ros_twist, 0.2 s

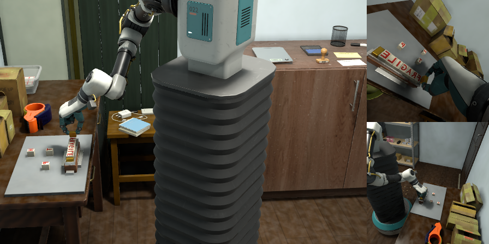R 169 -462 842, -13 -10 -99, 64 -77 -1, 9, tips 15 30 124, 16 64 125, 7 45 63, -10 43 56, -22 42 51. Base. Camera 1288 748 1712, -74 -49 -46, -56 83 1

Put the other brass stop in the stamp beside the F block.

twist: {linear: {x: 0.008, y: 0.002, z: -0.024}, angular: {x: 0.00, y: 0.00, z: 0.00}}
gripper: {position: 0.000}
thumb: {thumb_x: -0.005, thumb_y: -0.035, thumb_z: 0.020}
index: {index_x: -0.008, index_y: 0.031, index_z: 0.017}
middle: {middle_x: 0.000, middle_y: 0.000, middle_z: 0.000}
ring: {ring_x: 0.000, ring_y: 0.000, ring_z: 0.000}
little: {little_x: 0.000, little_y: 0.000, little_z: 0.000}
cmd_vel: {linear: {x: 0.000, y: 0.000}, angular: {z: 0.00}}
